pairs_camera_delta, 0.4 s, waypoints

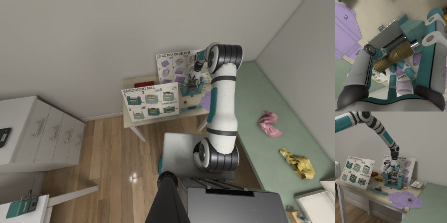R 231 -264 1005, 0 45 90, -18 -88 44, 29, tips 0 -22 145, 103 -33 138, 8 21 144, -7 21 144, -103 -33 138. Base. Camera 921, 0 -44 -90

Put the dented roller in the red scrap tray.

position x=+0 y=-19 z=-38 grip=-15 thumb thumb_x=+0 thumb_y=+40 thumb_z=-35 index index_x=-10 index_y=+3 index_z=+6 middle middle_x=-10 middle_y=-35 middle_z=-24 ring ring_x=+10 ring_y=-35 ring_z=-24 little little_x=+10 little_y=+3 little_z=+6
